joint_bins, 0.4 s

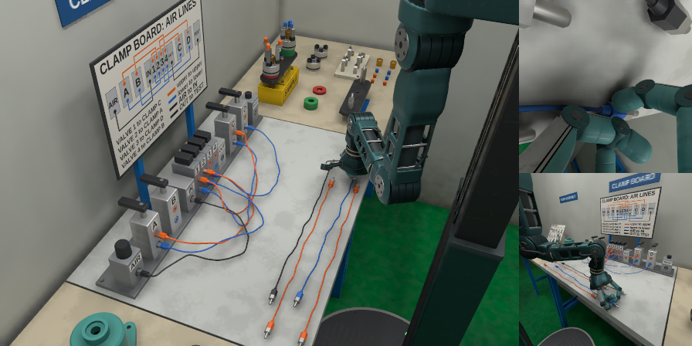R joints 57 -8 104 3 -100 34, 213 -284 -3, -1 -57 -82, -2 -82 57, 24, tips 0 30 105, 14 8 135, -14 8 135. Torso joints 792. Base. Camera 29 923 973, 31 -71 -64, -92 -40 0

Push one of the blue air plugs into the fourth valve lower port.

128 129 140 132 112 121 15 128 127 128 128 128 128 128 128 128 128 128 128 128
